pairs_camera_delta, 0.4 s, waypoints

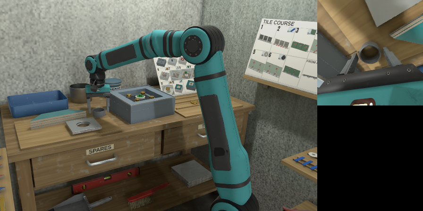R -288 21 1337, -3 94 34, -97 6 -25, 74. Camera 517, 3 -94 -34

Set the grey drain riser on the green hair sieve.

position x=+0 y=+3 z=+1 rotation rx=-0.2 ry=-0.1 rz=+0.4 grip=-25
